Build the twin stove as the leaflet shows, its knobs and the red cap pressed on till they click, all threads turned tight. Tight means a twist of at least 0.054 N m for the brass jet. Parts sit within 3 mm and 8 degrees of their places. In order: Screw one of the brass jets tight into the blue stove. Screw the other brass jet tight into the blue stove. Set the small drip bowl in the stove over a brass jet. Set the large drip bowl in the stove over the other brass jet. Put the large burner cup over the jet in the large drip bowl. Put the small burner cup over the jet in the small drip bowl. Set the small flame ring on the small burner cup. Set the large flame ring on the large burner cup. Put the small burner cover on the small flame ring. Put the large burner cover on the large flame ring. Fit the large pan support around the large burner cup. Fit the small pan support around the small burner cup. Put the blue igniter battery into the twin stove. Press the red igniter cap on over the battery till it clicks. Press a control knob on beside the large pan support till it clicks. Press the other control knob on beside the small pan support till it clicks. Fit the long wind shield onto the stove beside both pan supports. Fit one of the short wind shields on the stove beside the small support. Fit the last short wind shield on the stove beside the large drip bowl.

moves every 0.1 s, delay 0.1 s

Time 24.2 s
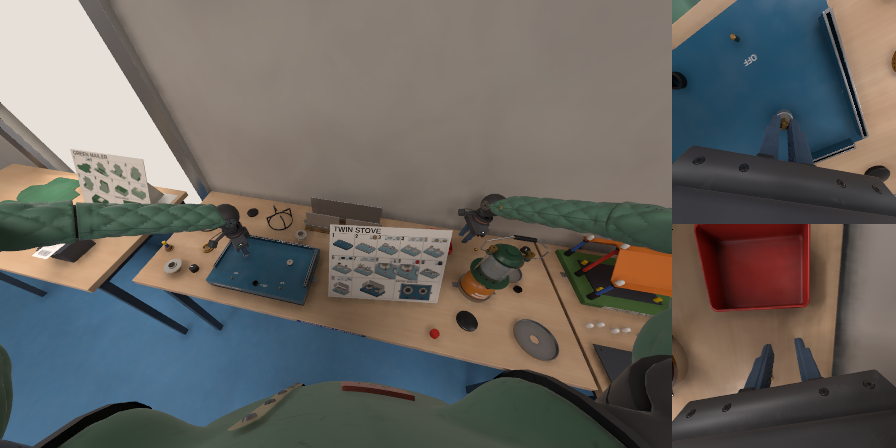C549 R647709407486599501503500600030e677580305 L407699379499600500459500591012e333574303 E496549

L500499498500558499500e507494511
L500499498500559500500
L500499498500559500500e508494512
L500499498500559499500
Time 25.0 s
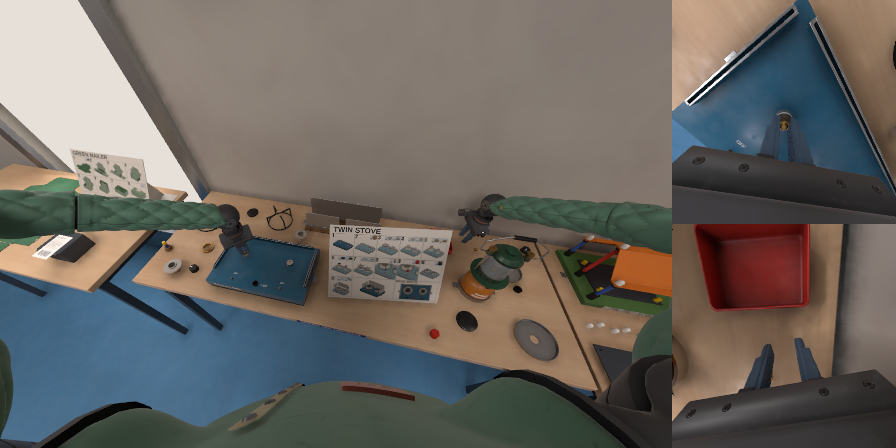C549 R647709407486599501503500600030e677580305 L407699379499600499592501540012e335568307 E496549

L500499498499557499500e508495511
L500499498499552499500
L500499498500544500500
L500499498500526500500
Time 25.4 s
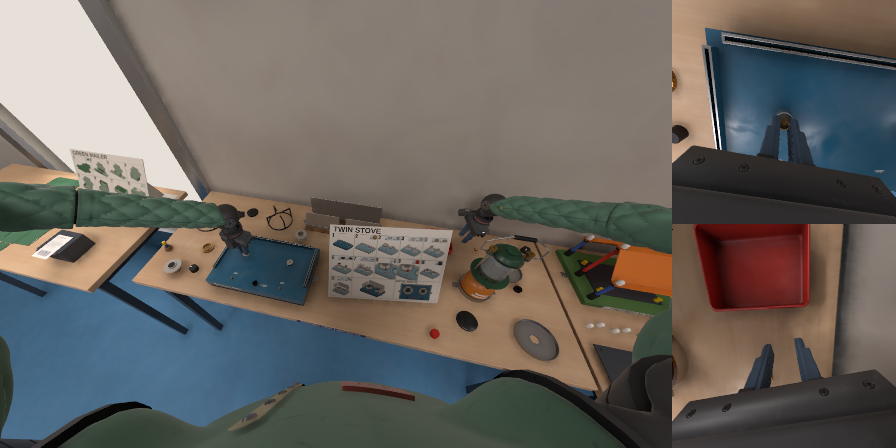C549 R647709407486599501503500600030e677580305 L406699379499600499589500455012e336564309 E496549

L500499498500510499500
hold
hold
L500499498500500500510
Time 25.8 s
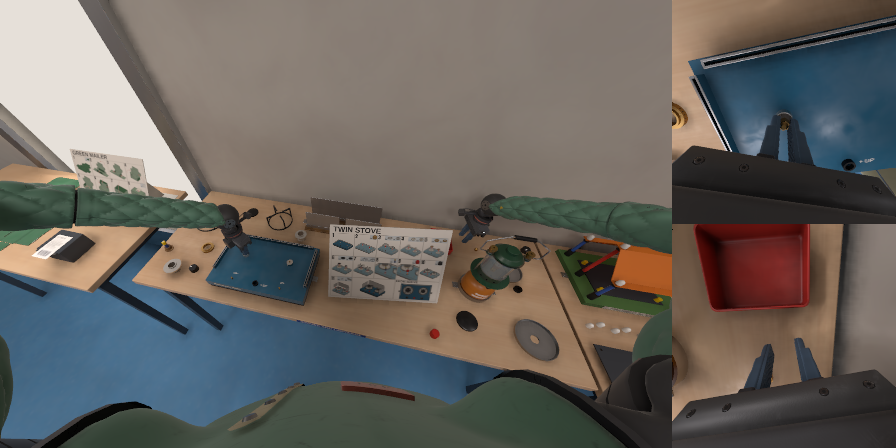C549 R647709407486599501503500600030e677580304 L407699379500600500581500441012e336564309 E496549

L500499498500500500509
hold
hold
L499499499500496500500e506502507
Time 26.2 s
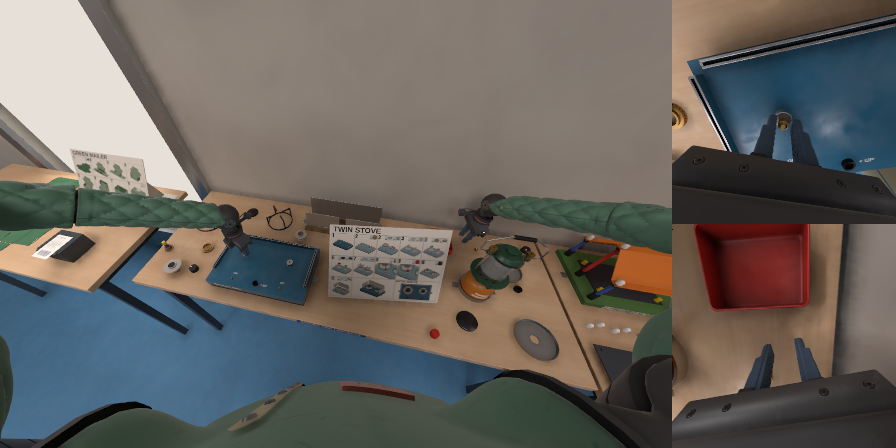C549 R647709407486599501503500600030e677580305 L407699379499600500581500441021e336564309 E496549

L499499499500483500500e505502506
L499499500500467500500
L499499499500454500500
L499499499500446500500e502510501
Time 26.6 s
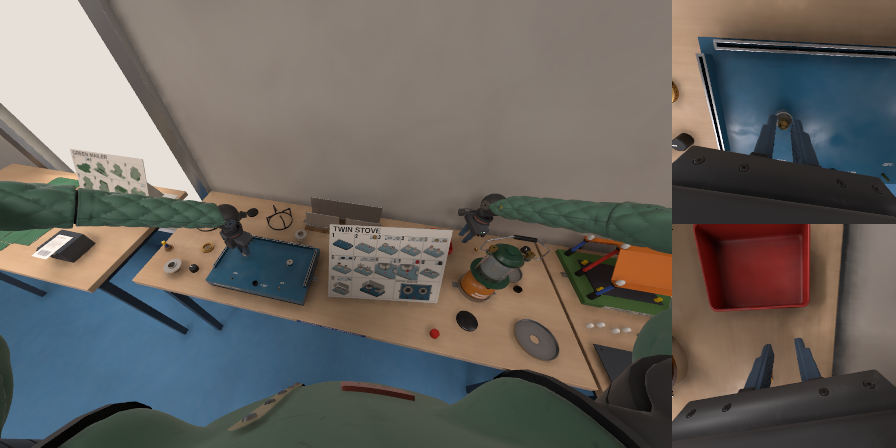C549 R647709407486599500503500600030e676580305 L407699379499600500595500469021e336564309 E496549

L499499498500442500500
L499499499500440500500e502509501
L499500498500441500500
L499499500500440500500
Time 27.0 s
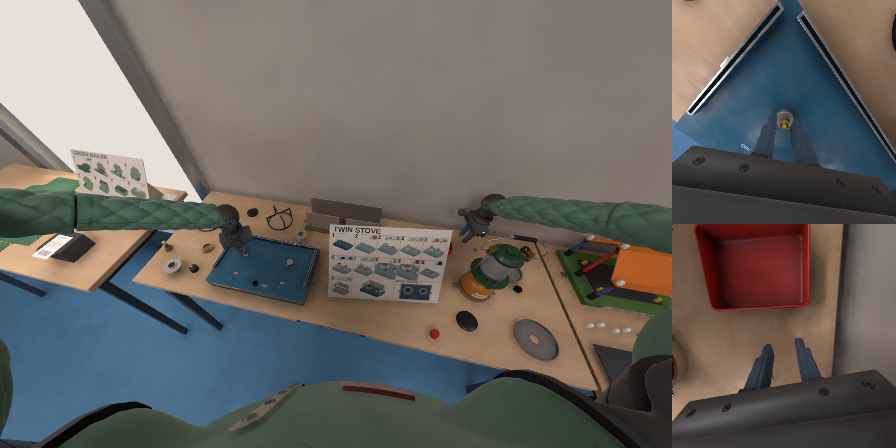C549 R647709407486599501503500600030e677580305 L407699379500600499581501558021e334569306 E496549

L499499499500441500500e502512500
L499499499500441501500
L500499499500441501500e503509502
L499500498500441500500
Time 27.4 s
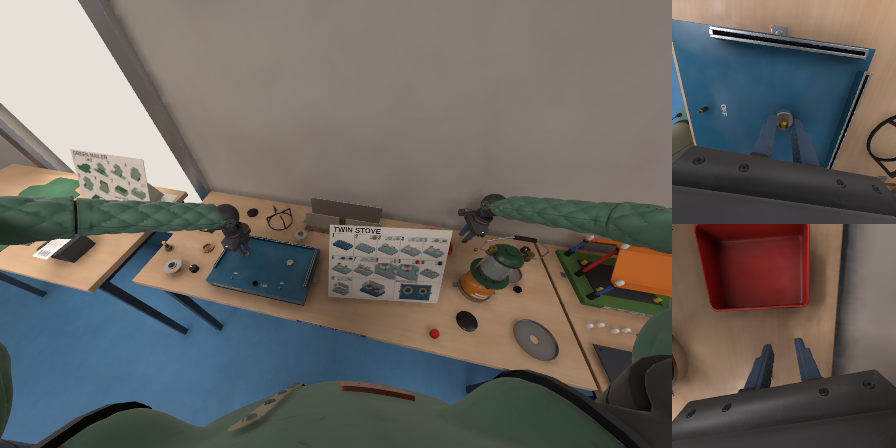C549 R647709407486599501503500600030e676580305 L407700379499600499510501599021e333572304 E496549

L499498499501441500500e502508501
L499499499500440500500
L500499499500442500500
L499499499500441500500e503510501
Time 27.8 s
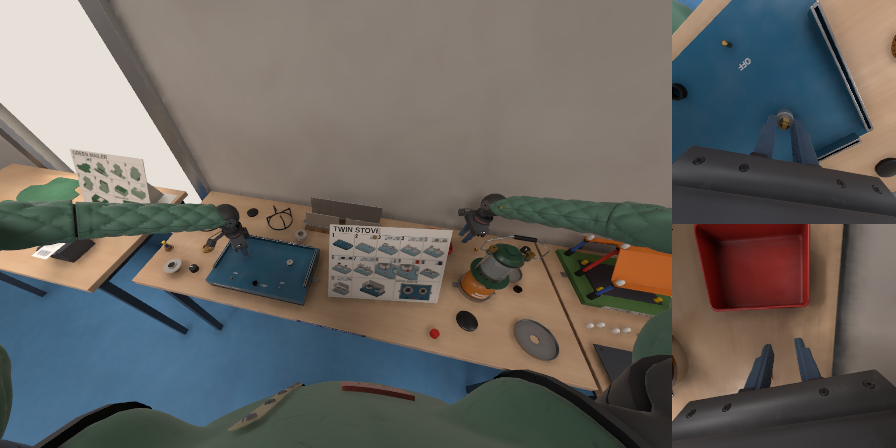C549 R647709407486599501503500600030e677580305 L407699379500600499433500574021e332575302 E496549

L499499499500440500500
L499499499500440500500
L499500498500442501500e503511501
L499499499500441501500
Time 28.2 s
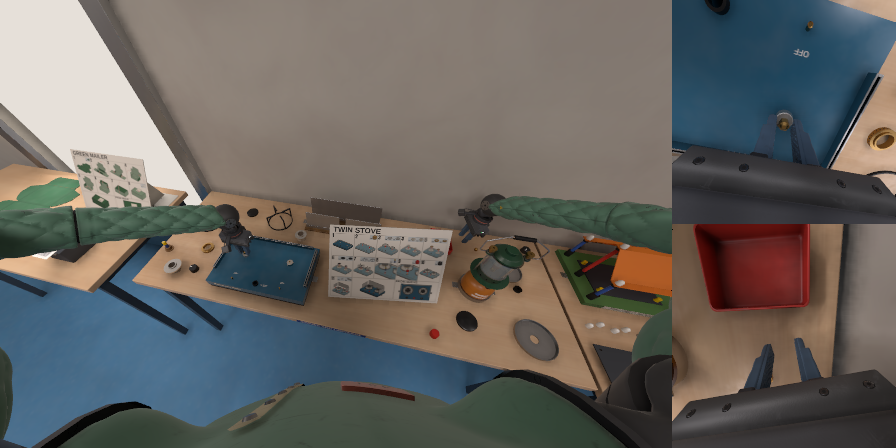C549 R647709407486599501503500600030e676580305 L407700379500600499400499498021e332579300 E496549

L500498500501442500500
L499499498501441500500e502511499
L499499498500441500500
L499499499500442500500e504510502
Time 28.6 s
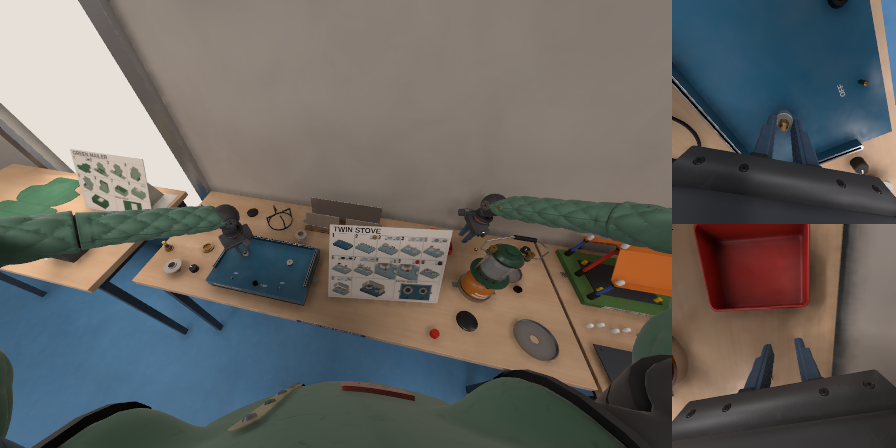C549 R647709407486599501503500600030e677580305 L407699379499600499434499425021e331582298 E496549

L499500499500448500500
L499498500501458500500
L499499499500474500500
L499499499500490500500
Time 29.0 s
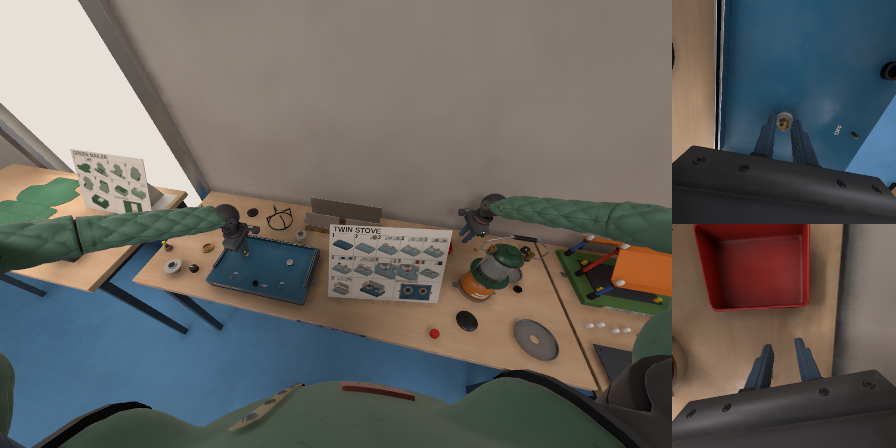C549 R647709407486599501503500600030e676580305 L407699379500600499486499401021e331585296 E496549

hold
hold
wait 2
L499499498500500500488
hold
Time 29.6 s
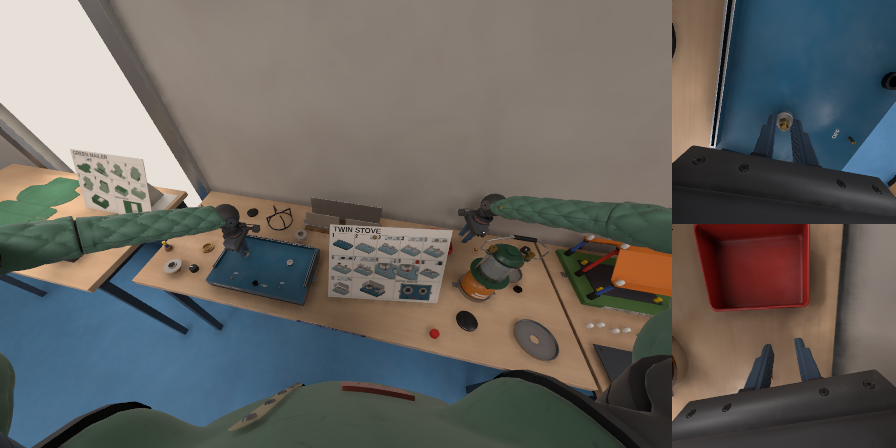C549 R647709407486599501503500600030e676580305 L407699379499600499490499401020e331585296 E496549

hold
hold
L499499499500509500500e505499508
L500499499500524500496
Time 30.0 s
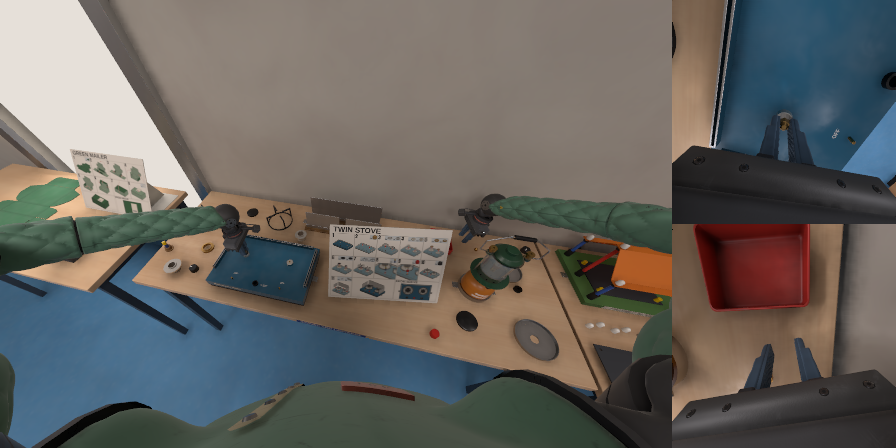C549 R647709407486599501503500600030e677580305 L407699379499600499489499401012e331585296 E496549

L500499499500540500500
L500499499500552499500e505494510
L499499498500558499500
L499499498500559500500e506492512
